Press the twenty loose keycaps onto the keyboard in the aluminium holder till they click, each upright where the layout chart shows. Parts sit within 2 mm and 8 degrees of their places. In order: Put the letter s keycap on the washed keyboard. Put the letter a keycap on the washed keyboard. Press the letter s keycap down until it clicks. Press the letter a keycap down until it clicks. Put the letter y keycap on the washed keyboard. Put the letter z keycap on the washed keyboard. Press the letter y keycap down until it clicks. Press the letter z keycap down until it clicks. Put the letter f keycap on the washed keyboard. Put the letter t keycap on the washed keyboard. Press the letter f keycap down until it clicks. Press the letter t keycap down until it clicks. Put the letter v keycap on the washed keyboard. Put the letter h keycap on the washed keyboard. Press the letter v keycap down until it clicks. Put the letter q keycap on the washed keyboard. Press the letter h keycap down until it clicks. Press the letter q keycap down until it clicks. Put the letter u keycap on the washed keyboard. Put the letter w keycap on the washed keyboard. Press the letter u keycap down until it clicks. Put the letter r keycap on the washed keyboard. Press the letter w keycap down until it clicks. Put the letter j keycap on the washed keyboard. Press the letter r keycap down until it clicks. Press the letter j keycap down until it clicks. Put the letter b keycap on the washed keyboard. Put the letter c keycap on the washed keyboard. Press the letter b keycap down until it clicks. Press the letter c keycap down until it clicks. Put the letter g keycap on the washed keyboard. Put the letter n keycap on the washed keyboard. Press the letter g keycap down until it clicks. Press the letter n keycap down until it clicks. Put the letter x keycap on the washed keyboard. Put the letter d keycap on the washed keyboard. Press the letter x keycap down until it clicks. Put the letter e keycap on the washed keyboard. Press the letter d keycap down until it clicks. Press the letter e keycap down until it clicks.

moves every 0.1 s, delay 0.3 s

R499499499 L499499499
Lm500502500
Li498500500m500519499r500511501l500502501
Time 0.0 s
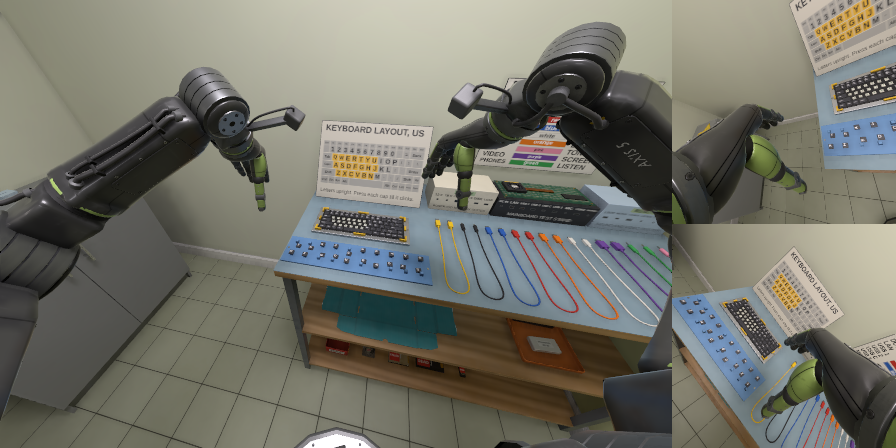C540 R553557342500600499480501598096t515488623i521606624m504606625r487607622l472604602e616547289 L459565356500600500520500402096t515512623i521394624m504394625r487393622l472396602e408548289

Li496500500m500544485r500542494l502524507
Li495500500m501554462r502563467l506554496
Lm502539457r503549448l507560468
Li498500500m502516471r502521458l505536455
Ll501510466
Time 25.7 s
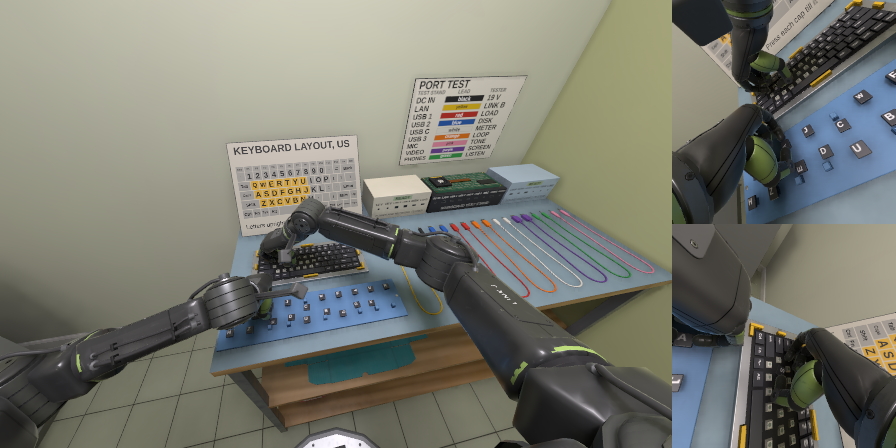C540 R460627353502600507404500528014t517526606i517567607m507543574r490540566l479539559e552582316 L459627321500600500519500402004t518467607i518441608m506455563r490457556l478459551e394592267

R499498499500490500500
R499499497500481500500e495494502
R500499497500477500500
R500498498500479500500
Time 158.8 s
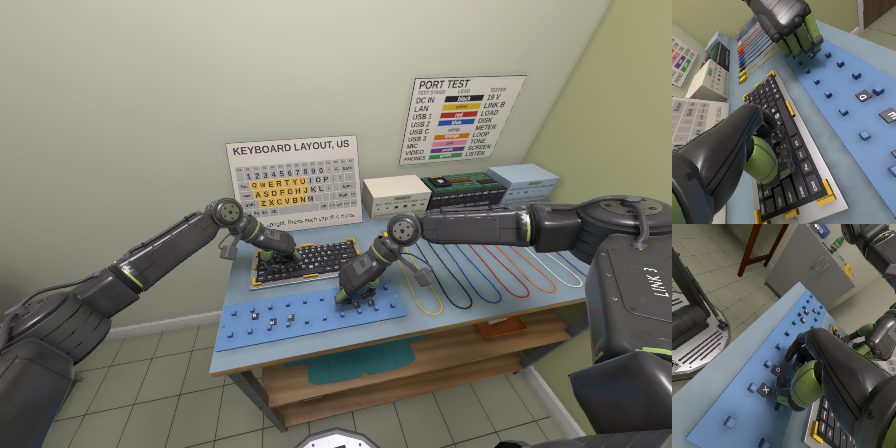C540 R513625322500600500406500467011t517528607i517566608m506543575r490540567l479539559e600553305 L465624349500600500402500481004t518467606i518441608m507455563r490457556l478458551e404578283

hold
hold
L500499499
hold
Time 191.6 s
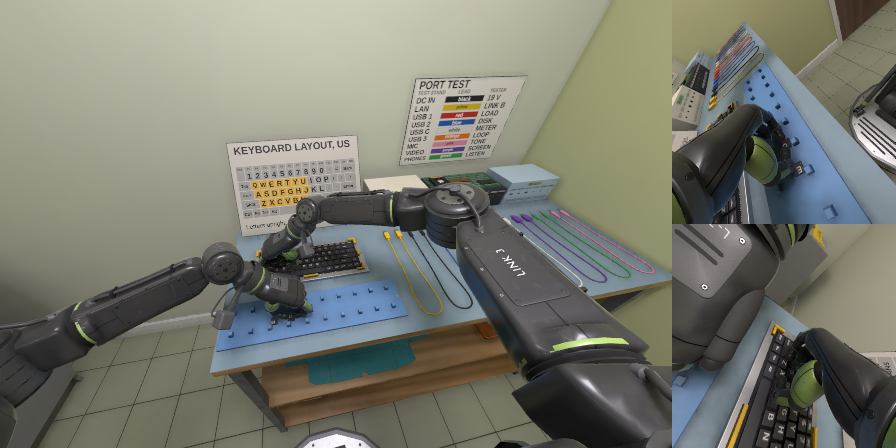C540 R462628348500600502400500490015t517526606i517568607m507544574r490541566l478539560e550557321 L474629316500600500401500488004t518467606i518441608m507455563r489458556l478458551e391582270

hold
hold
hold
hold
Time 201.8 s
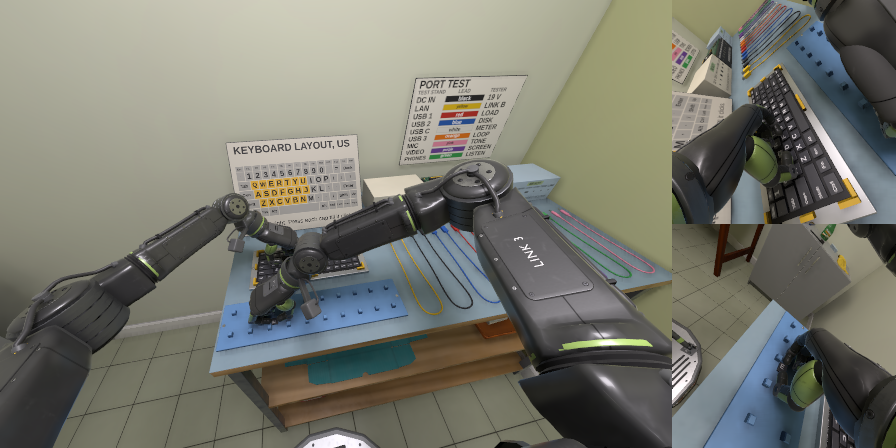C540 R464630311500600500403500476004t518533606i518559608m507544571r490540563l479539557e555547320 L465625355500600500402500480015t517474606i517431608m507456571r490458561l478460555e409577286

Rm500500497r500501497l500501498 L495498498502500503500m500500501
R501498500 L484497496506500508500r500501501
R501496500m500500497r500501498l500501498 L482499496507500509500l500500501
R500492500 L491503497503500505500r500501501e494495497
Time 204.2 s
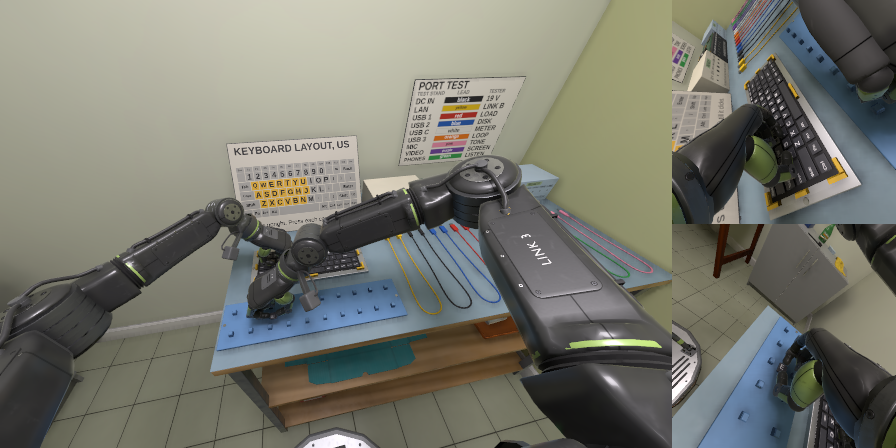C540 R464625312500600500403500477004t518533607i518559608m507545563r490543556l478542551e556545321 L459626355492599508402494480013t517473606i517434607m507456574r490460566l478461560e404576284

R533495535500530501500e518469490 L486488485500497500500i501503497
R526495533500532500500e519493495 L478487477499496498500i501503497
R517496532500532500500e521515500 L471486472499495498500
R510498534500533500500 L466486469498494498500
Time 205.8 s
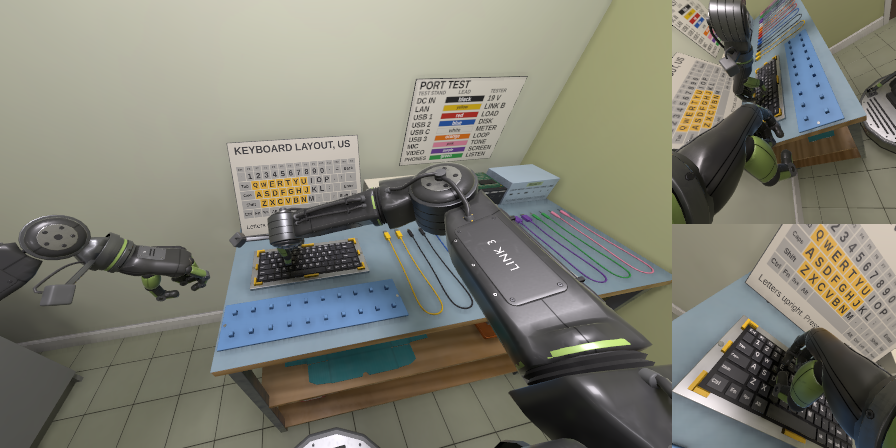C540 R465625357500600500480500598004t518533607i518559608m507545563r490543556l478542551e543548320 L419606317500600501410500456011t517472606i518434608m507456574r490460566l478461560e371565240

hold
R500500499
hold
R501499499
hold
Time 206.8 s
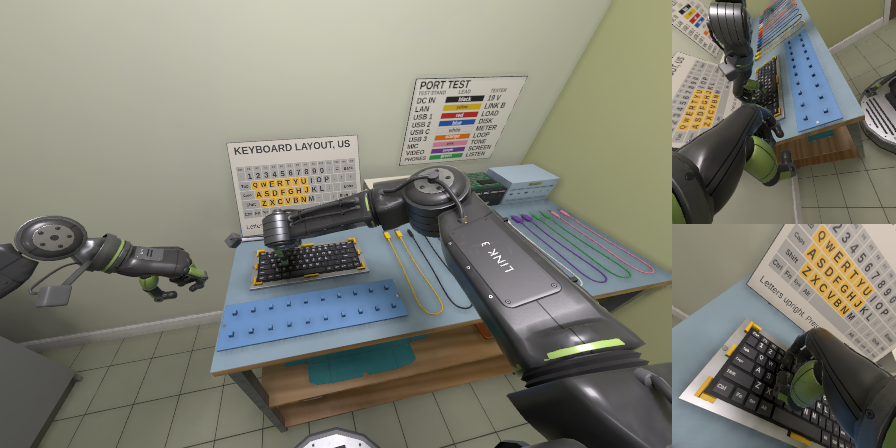C540 R464625357500600500481500598004t517533607i518559608m507545563r490543556l478542551e540549319 L418606317500600500410500456011t517472606i518434608m507456574r490460566l478461560e370565239

R502498499
hold
hold
hold
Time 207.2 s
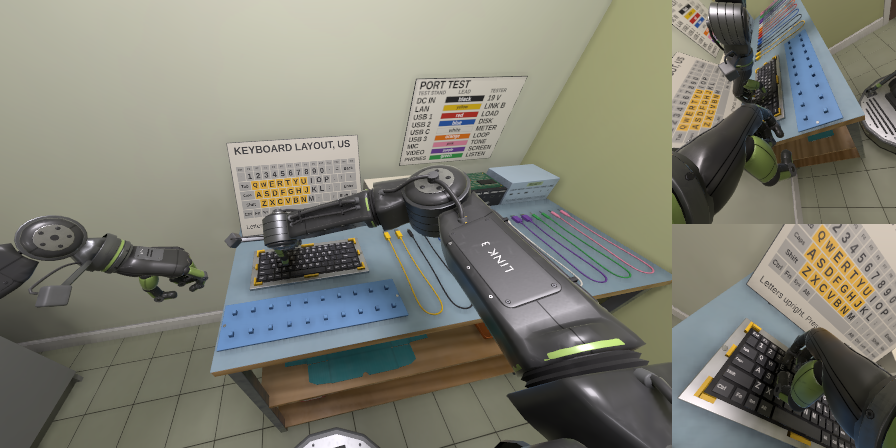C540 R464625357500600500481500598004t516533607i518559608m507545563r490543556l478542551e540549319 L418606317500600500410500456011t517472606i518434608m507456574r490460566l478461560e370565239

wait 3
R502502500500502500500
R503506500500503500500
R503506500
R502503499500501501500t501504497i501495498
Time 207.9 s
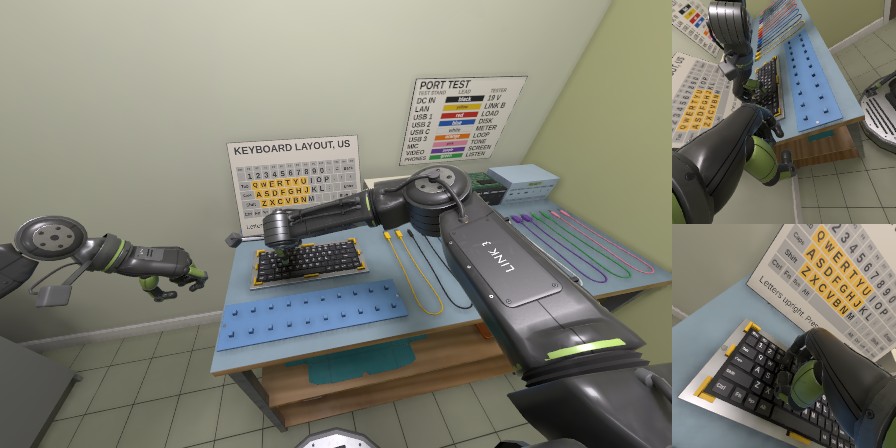C540 R464625357500600500481500598004t516533607i518559608m507545563r490543556l478542551e540549320 L418606317500600500410500456011t517472606i518434608m507456574r490460566l478461560e370565239

R501501499t500502499i500498499
R501500499t500499500i500501500
Rt500496502i500503500
Rt499494502i499505500
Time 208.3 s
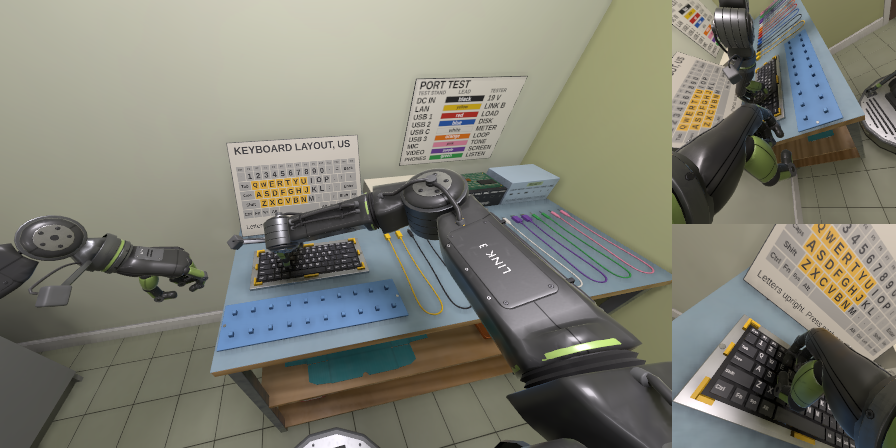C540 R464628357500600500484500599004t517533606i518559608m507545563r490543556l478542551e540550320 L418606317500600500410500456011t517472606i518434608m507456574r490460566l478461560e370565239

R501496499t500494501i499508500m500499505r500500503l500499504
R501494499i499506499m500499506r500499504l500499503
R501495500t501498498m500500506r500498507l501498505
Rm499500506l500499502
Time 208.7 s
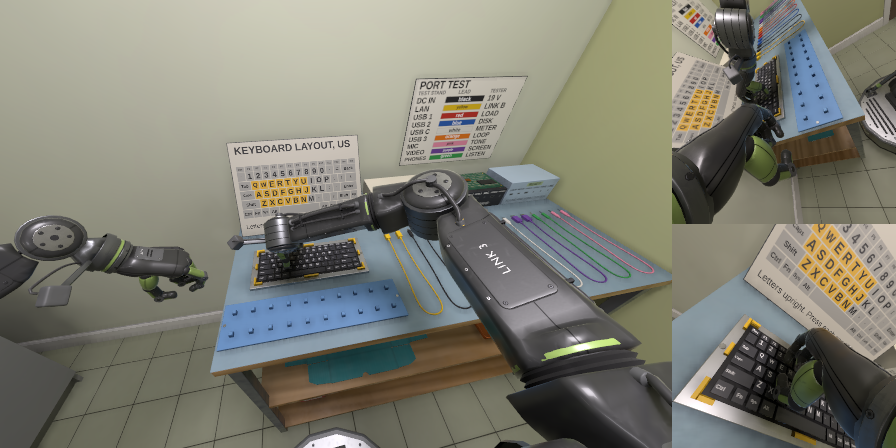C540 R464628357500600500484500599010t516529608i518563608m507545563r490543556l478542551e540551320 L418606317500600500410500456011t517472606i518434608m507456574r490460566l478461560e370565239

Rt501500499m499500505r500501503l500500502
Rm500500504r500500502l500500502
R502499497500500499500r500500502
R504498487496500494500m500500501r500499502
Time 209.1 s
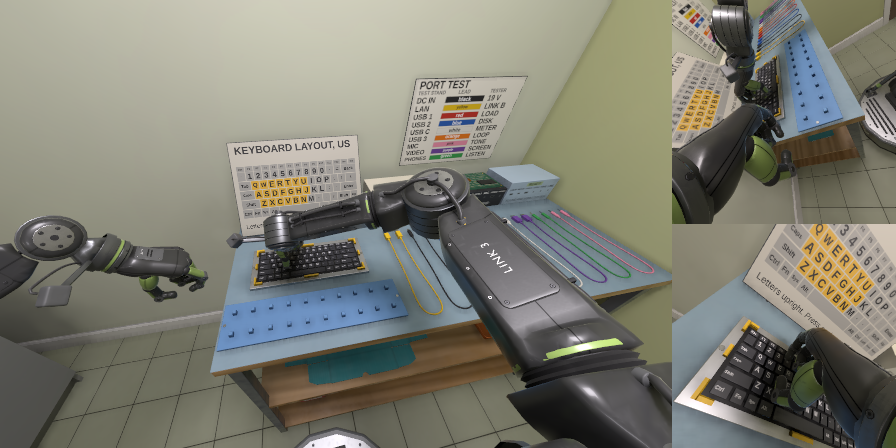C540 R464626357500600500484500599015t517526606i517568607m506544571r490541563l478540556e540550320 L418606317500600500410500456011t517472606i518434608m507456574r490460566l478461560e370565239

R505497479493500490500l501500502e489492497
R503500484495500493500e489496498
R502505493e495501499
R502507499
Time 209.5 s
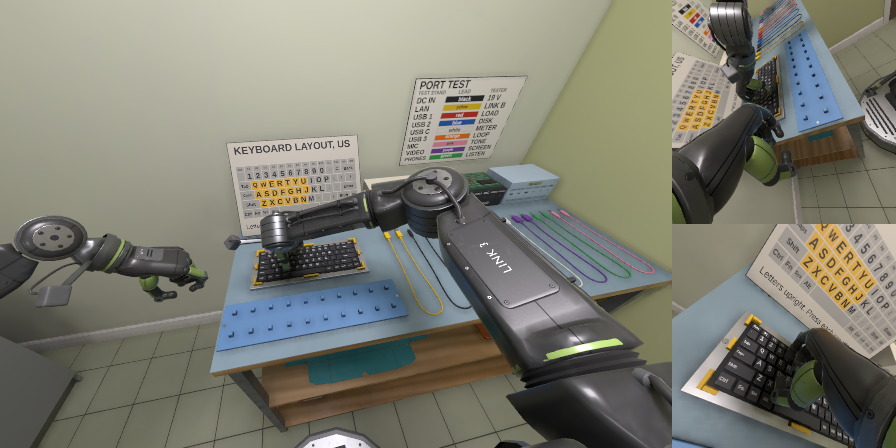C540 R465626353506600496484505599015t517526606i517568607m506544574r490541565l478540558e539549319 L418606317500600500410500456011t517472606i518434608m507456574r490460566l478461560e370565239

R502507499
R502508498i500500502
R502510497
R502510497
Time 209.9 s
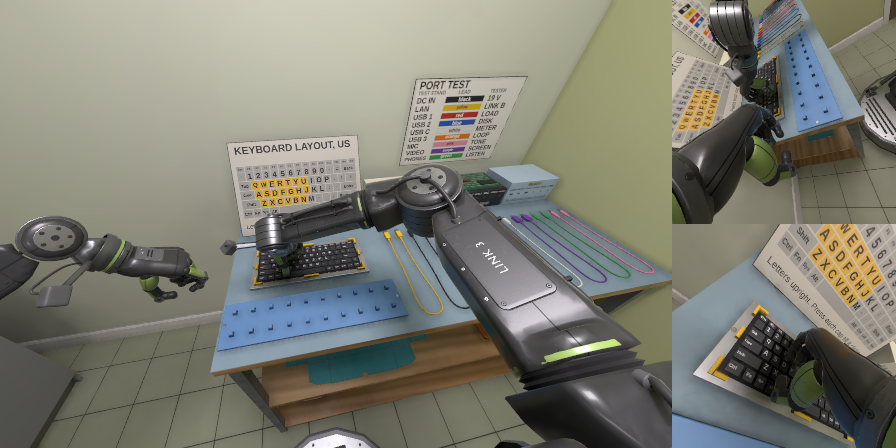C540 R466628351510599494484508598015t517526606i517567606m506544574r490540566l479540559e537548319 L418606317500600500410500456011t517472606i518434608m507456574r490460566l478461560e370565240

Ri499501504
Ri499502504
Ri499503505
R502507496
R502498497
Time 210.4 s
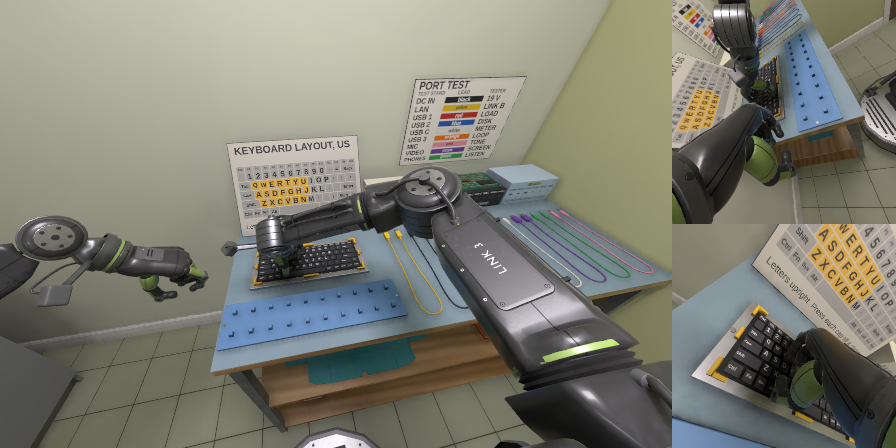C540 R466628352509599495484506599014t517526606i518566605m506544574r490540566l479540559e537549319 L418606317500600500410500456011t517472606i518434608m507456574r490460566l478461560e370565240

R504490497498498499500i500502503
R514486497499493500500t500504499i500497499m500500499r500500499
R527485495499487501500t500506498i501493496m500500497r500500497l500500498
R543488493499479502500t500507498i501493496e558485502
R554489491500472503500t500499501i500501500m500500502r500500501l500499501e571487497
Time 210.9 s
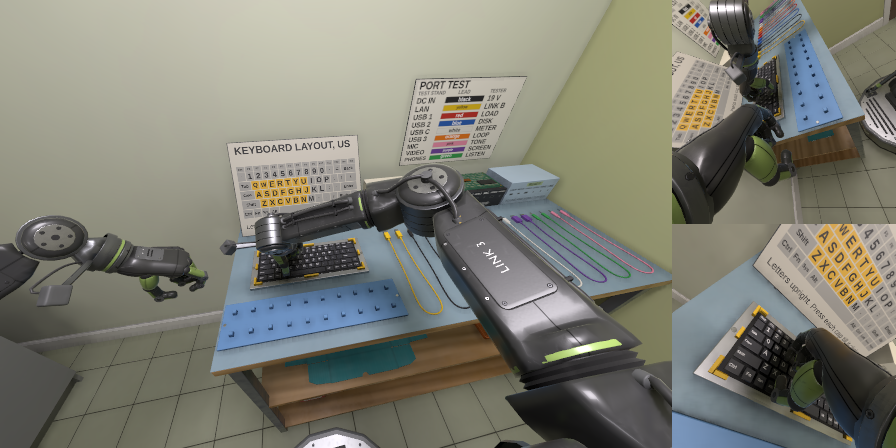C540 R467626351510599494483508598015t517526606i517568610m506544574r490540566l479540559e538548319 L418607317500600500410500456011t517472606i518434608m507456574r490460566l478461560e370565240

R560489489500469503500m500500502l500500502e578490489
R560488489499469502500m500500502e577490480
R555488490499471502500r500500501l500500501e567493475
R550489491499474502500
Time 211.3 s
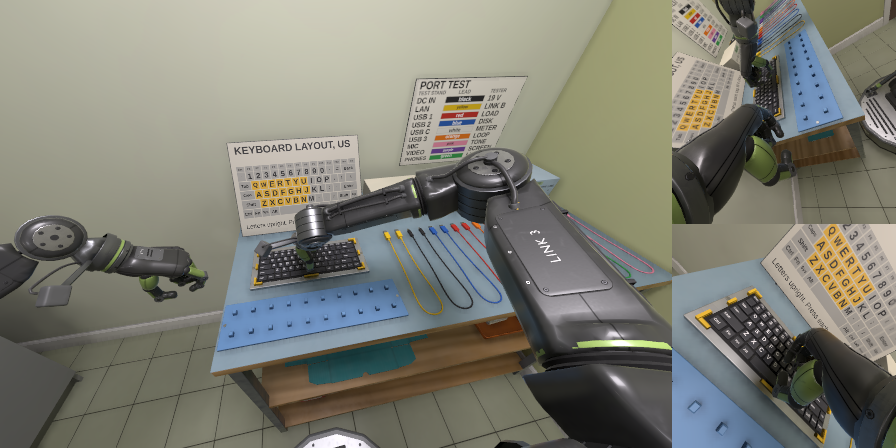C540 R483621348509600496454507589006t517532605i518563606m506543572r490540564l479539558e562542319 L418606317500600500410500456011t517472606i518434608m507456574r490460566l478461560e370565239

R547489491499475502500
R545489492499476502500
R544490492499477502500e542523471
R544490493499477503500e539530470
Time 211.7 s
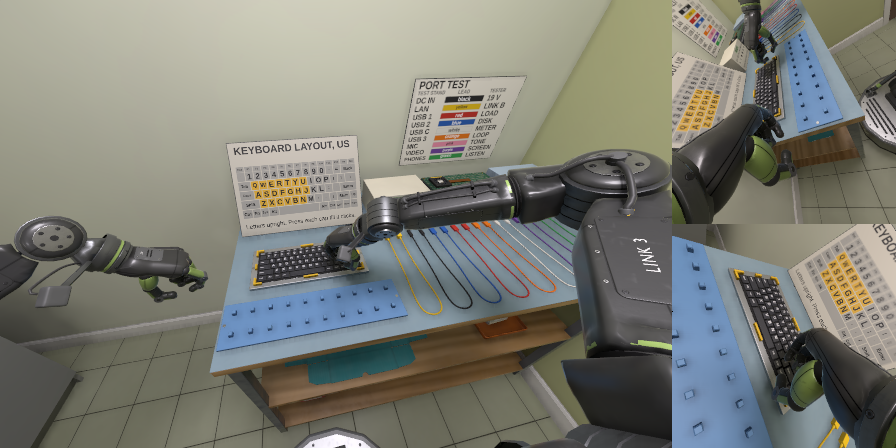C540 R507616344506600499421505561011t517528606i518566607m506543574r490540566l478539560e592539309 L418606317500600500410500456011t517472606i518434608m507456574r490460566l478461560e370565239

R545491492499477502500
R536491494499481501500
R525494495499486501500
R514496497499492501500
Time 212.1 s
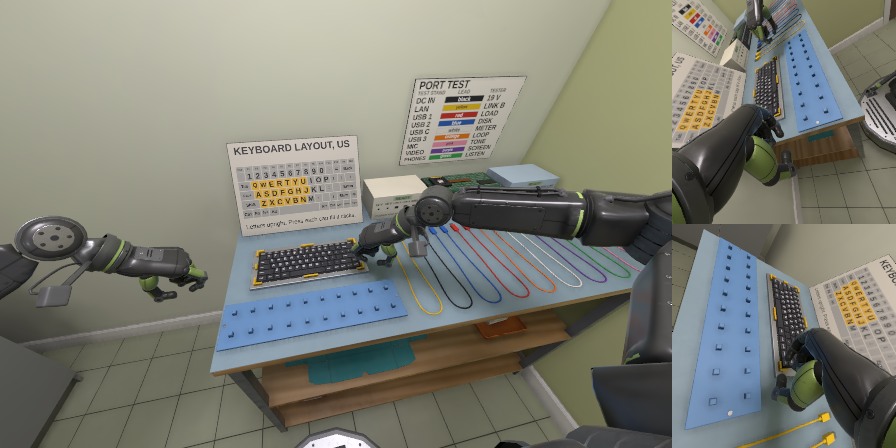C540 R526612341502600500404502529011t517528606i518566607m506543574r490540566l478539560e611547296 L418606317500600500410500456011t517472606i518434608m507456574r490460566l478461560e370565240

R506498498499497500500
R502499499
hold
hold
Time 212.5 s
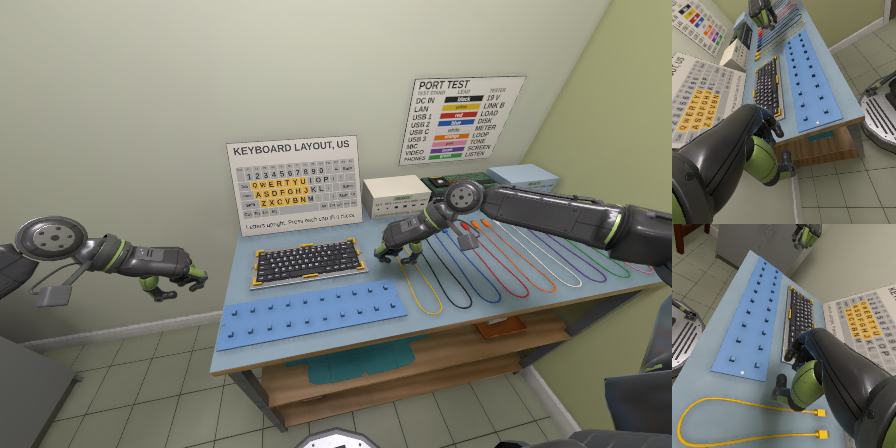C540 R537610339500600501400500508011t517528606i518566607m506543574r490540566l478539560e616550289 L418606317500600500410500456011t517472606i518434608m507456574r490460566l478461560e370565240

hold
hold
hold
hold
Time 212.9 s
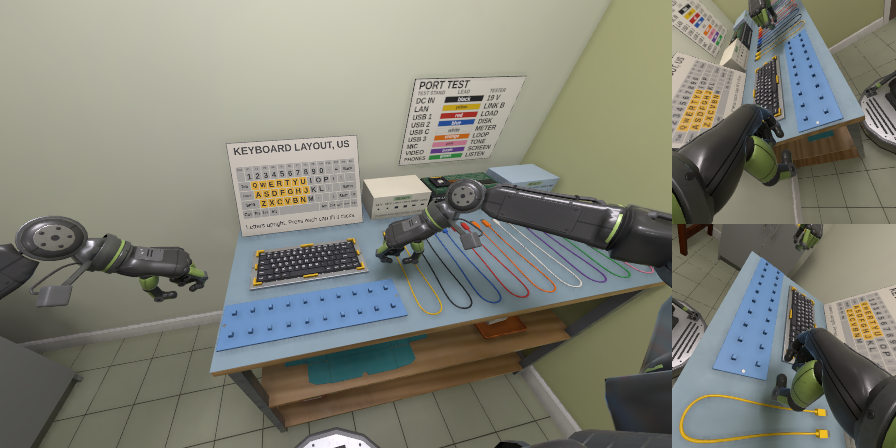C540 R538610339500600500400500507011t517528606i518566607m506543574r490540566l478539560e617550289 L418606317500600500410500456011t517472606i518434608m507456574r490460566l478461560e370565240

hold
hold
hold
hold
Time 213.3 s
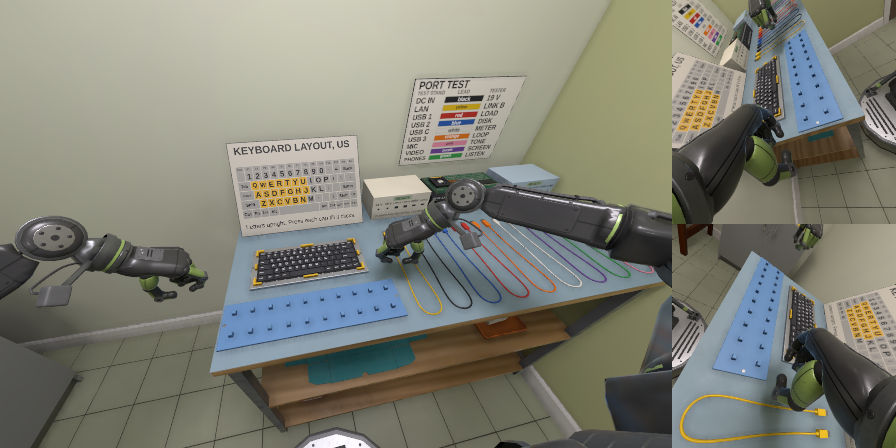C540 R538610339500600500400500507011t517528606i518566607m506543574r490540566l478539560e616550289 L418606317500600500410500456011t517472606i518434608m507456574r490460566l478461560e370565240

hold
hold
hold
R500499499
done
